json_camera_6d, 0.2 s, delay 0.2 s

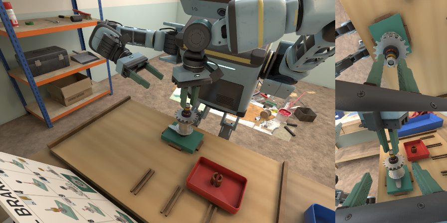R -49 -108 615, 78 60 -17, -51 47 -72, 74. L 66 -29 583, -7 80 59, -92 19 -35, 25. Base. Camera 495, 6 -81 -59
{"right": {"position": [-0.049, -0.108, 0.615], "rotation": [0.351, -0.648, -0.677, -0.511, 0.473, -0.718], "gripper": 0.074}, "left": {"position": [0.066, -0.029, 0.583], "rotation": [0.394, 0.566, -0.724, -0.917, 0.186, -0.354], "gripper": 0.025}, "base": [0.000, 0.000, 0.000]}

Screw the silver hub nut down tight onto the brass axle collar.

{"right": {"position": [-0.049, -0.108, 0.615], "rotation": [0.351, -0.648, -0.676, -0.510, 0.474, -0.718], "gripper": 0.074}, "left": {"position": [0.066, -0.028, 0.583], "rotation": [0.399, 0.565, -0.722, -0.915, 0.189, -0.357], "gripper": 0.000}, "base": [0.000, 0.000, 0.000]}
